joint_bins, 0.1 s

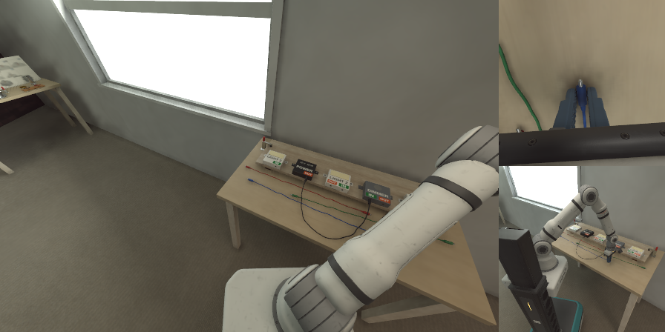R joints 60 43 111 -1 26 62, 309 -431 812, -1 0 -100, -85 52 1, 14. Torso joints 516. Base. Camera 5 148 1551, 71 -2 -70, -2 -100 0

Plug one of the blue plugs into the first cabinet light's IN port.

128 128 128 128 128 128 0 128 128 128 128
